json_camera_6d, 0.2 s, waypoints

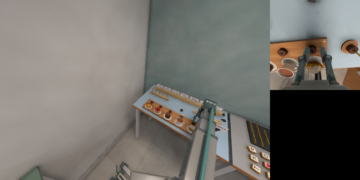R 567 289 829, -2 80 60, 75 41 -52, 34. Base. Camera 794, 0 -78 -62
{"arm": {"position": [0.567, 0.289, 0.829], "rotation": [0.664, -0.441, 0.604, 0.747, 0.414, -0.520], "gripper": 0.034}, "base": [0.000, 0.000, 0.000]}

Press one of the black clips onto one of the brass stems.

{"arm": {"position": [0.635, 0.281, 0.832], "rotation": [0.832, -0.188, 0.522, 0.534, 0.526, -0.662], "gripper": 0.034}, "base": [0.000, 0.000, 0.000]}
